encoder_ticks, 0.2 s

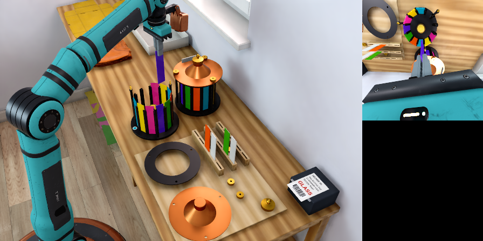R joints -21 5 76 0 100 14, 649 219 342, 0 0 -100, -11 99 0, 2. Camera 84 -806 1072, 39 62 -68, 83 -56 -3
1814,2099,2907,2044,3182,2213,2

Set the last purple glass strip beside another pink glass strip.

1748,2093,2914,2049,3180,2426,0
